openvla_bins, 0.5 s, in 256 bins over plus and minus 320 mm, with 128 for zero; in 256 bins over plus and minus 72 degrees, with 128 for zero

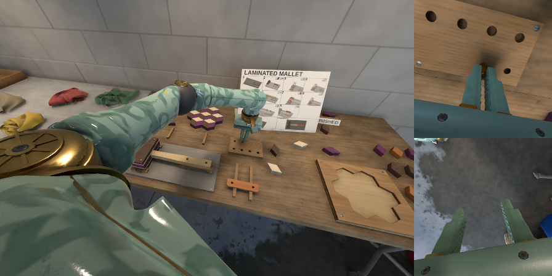R 518 372 206, 0 70 72, 67 -54 52, 48. L 174 0 705, -1 69 72, -98 -16 15, 7. Base. Camera 554, 0 -69 -72

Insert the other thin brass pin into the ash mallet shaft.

128 128 128 128 128 128 111 128 115 114 128 128 128 0 128 128 128
